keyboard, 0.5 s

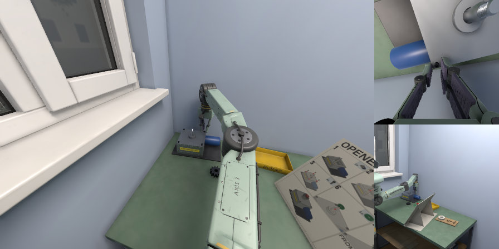R 110 432 669, 1 100 6, -89 -1 46, 16. Base. Camera 535, 0 51 86, 100 0 0

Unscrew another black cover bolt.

> d4 f1 s6 i1 e59 j3
